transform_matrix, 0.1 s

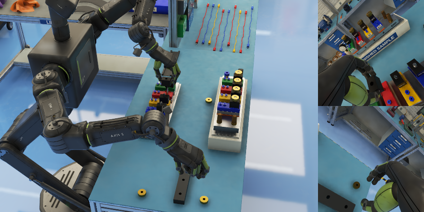R 598 -453 133, 1 0 -100, 100 -1 1, 41, tips 15 19 124, 24 74 125, 6 75 125, -10 40 66, -22 39 59. L 429 20 144, 1 1 -100, -100 1 -1, 31, tips 15 -24 124, 24 -69 125, 7 -70 125, -10 -43 56, -22 -42 51. Base. Camera 722 -1368 1122, -18 77 -62, 98 21 -3
right matrix: 0.005 1.000 0.006 0.598 1.000 -0.005 0.003 -0.453 0.003 0.006 -1.000 0.133; gripper: 0.041; thumb: 0.015 0.019 0.124; index: 0.024 0.074 0.125; middle: 0.006 0.075 0.125; ring: -0.010 0.040 0.066; little: -0.022 0.039 0.059
left matrix: -0.011 -1.000 0.007 0.429 -1.000 0.011 0.010 0.020 -0.010 -0.007 -1.000 0.144; gripper: 0.031; thumb: 0.015 -0.024 0.124; index: 0.024 -0.069 0.125; middle: 0.007 -0.070 0.125; ring: -0.010 -0.043 0.056; little: -0.022 -0.042 0.051
base: 0.000 0.000 0.000

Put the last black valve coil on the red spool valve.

right matrix: 0.006 1.000 0.006 0.598 1.000 -0.006 0.002 -0.454 0.003 0.006 -1.000 0.133; middle: 0.006 0.074 0.125; little: -0.021 0.039 0.059
left matrix: -0.005 -1.000 0.007 0.430 -1.000 0.005 0.010 0.021 -0.010 -0.007 -1.000 0.144; gripper: 0.016; thumb: 0.016 -0.041 0.120; index: 0.023 -0.060 0.123; middle: 0.006 -0.063 0.123; ring: -0.010 -0.042 0.056; little: -0.021 -0.042 0.051
